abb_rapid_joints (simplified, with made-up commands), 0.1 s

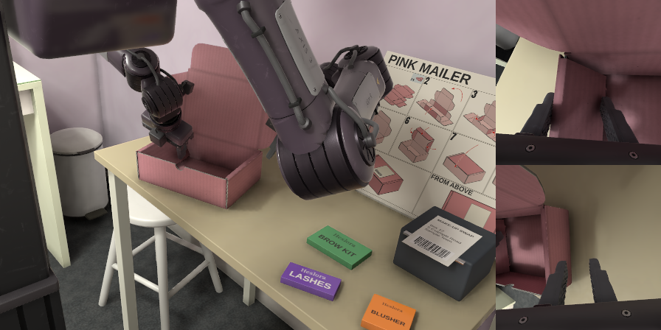R joints 21 22 -35 91 -77 -35 91, 416 -15 115, 1 49 -87, 40 -80 -44, 26. L joints 18 54 -76 111 -15 -84 109, 328 271 46, 34 46 -82, 39 -86 -32, 53. Torso joints 920. Base. Camera -184 -638 551, 57 68 -47, 78 -62 5
T_ROB_R: MoveAbsJ [20.6,22.2,-35.0,91.3,-77.3,-35.4,90.7], v10, fine, tool0;
T_ROB_R: g_MoveTo 25.7;
T_ROB_L: MoveAbsJ [17.5,54.3,-76.1,110.7,-15.3,-83.8,109.0], v10, fine, tool0;
T_ROB_L: g_MoveTo 52.8;
Set_torso [920.4];
Set_base [0.0,0.0,0.0];

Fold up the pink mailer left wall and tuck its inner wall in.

T_ROB_R: MoveAbsJ [30.2,27.6,-38.1,81.5,-82.6,-17.3,91.1], v400, fine, tool0;
T_ROB_L: MoveAbsJ [16.3,55.3,-74.9,111.2,-15.8,-83.6,108.4], v60, fine, tool0;
T_ROB_L: g_MoveTo 42.7;
Set_torso [921.2];
